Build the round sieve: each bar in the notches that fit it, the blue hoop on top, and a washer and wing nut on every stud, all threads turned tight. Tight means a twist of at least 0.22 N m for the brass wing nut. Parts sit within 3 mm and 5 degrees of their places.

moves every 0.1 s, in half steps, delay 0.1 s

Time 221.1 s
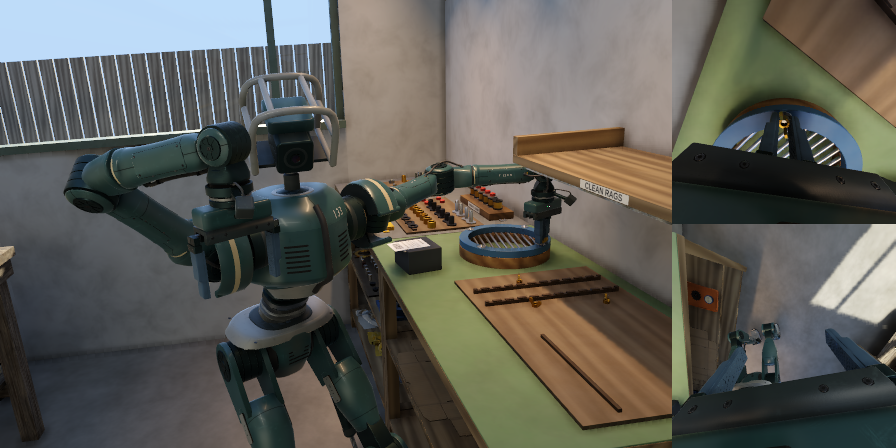C516 R457584447500600499420500440110e392547481 L645644643500600500408500462014e571593652

L500500500502610500500e502504500
L500500500502570500500
L500500500500528500500
L500500500500506500500
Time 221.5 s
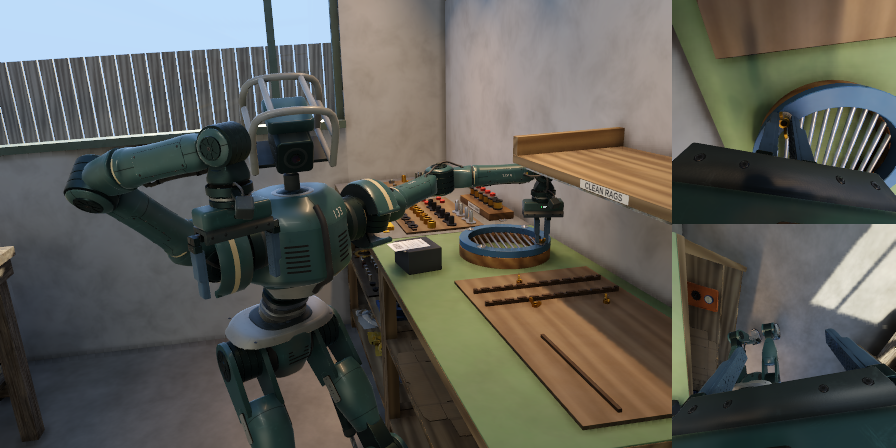C516 R457584447500600499420500440110e392547481 L645644643500600500403500522014e571593652

hold
hold
L500500500500452500532
L500500500500406500500
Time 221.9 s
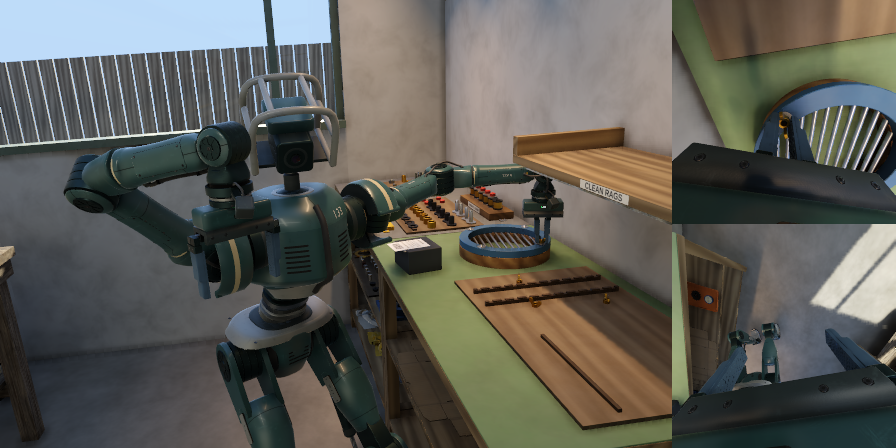C516 R457584447500600499420500440110e392547481 L645644643500600500402500521014e571593652

L500500500498386500500
L500500500498384500500e502504500
L500500500500382500500
L500500500500384500500
